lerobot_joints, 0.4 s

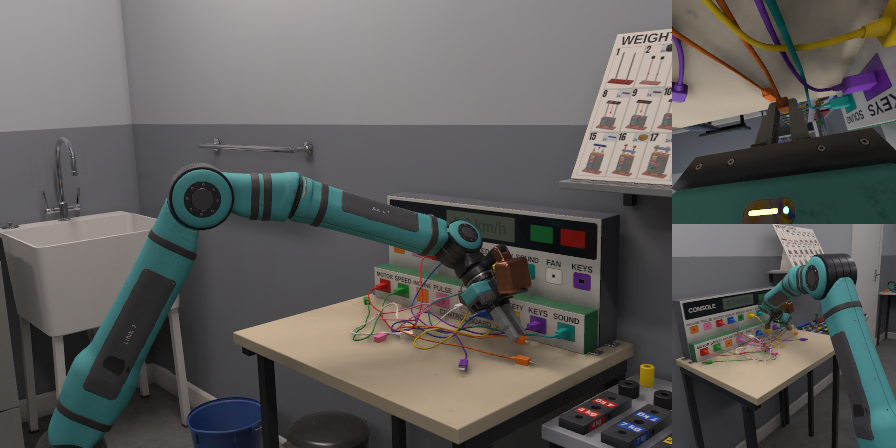R joints 10 25 85 -47 59 87, 917 -288 49, 18 -67 -72, 97 25 0, 15. Camera 67 -1405 531, 38 91 -18, 92 -39 -4
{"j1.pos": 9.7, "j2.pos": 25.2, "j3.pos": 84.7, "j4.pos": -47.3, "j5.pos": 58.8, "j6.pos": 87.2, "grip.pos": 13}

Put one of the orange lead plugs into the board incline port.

{"j1.pos": 9.5, "j2.pos": 24.1, "j3.pos": 85.2, "j4.pos": -47.2, "j5.pos": 59.3, "j6.pos": 86.9, "grip.pos": 0}
